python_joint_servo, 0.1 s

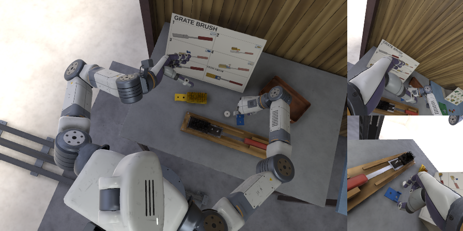R joints 62 26 -74 45 106 -86 -110, 579 -199 57, 0 0 -100, -53 85 0, 30, tips 15 16 124, 15 78 126, 7 43 71, -10 41 61, -22 39 55. L joints 53 37 -38 144 34 -94 139, 478 61 451, 44 -83 -35, -80 -54 27, 96, tips 15 12 123, 21 -106 124, 4 -106 125, -13 -107 122, -28 -104 102. Torso joints 838. Base. Camera 121 -81 1300, 22 12 -97, 50 -86 1
right.servo_j([1.078, 0.455, -1.289, 0.786, 1.844, -1.493, -1.928])
right.gripper.move(0.030)
right.move_thumb(0.015, 0.016, 0.124)
right.move_index(0.015, 0.078, 0.126)
right.move_middle(0.007, 0.043, 0.071)
right.move_ring(-0.010, 0.041, 0.061)
right.move_little(-0.022, 0.039, 0.055)
left.servo_j([0.927, 0.638, -0.668, 2.509, 0.596, -1.643, 2.418])
left.gripper.move(0.096)
left.move_thumb(0.015, 0.012, 0.123)
left.move_index(0.021, -0.106, 0.124)
left.move_middle(0.004, -0.106, 0.125)
left.move_ring(-0.013, -0.107, 0.122)
left.move_little(-0.028, -0.104, 0.102)
torso.move(0.838)
base.move(0.000, 0.000, 0.000)

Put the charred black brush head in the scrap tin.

right.servo_j([1.103, 0.487, -1.299, 0.849, 1.864, -1.507, -1.883])
right.move_index(0.016, 0.078, 0.126)
right.move_middle(0.007, 0.044, 0.074)
right.move_ring(-0.010, 0.040, 0.066)
right.move_little(-0.021, 0.039, 0.058)
left.servo_j([0.928, 0.638, -0.667, 2.508, 0.598, -1.644, 2.418])
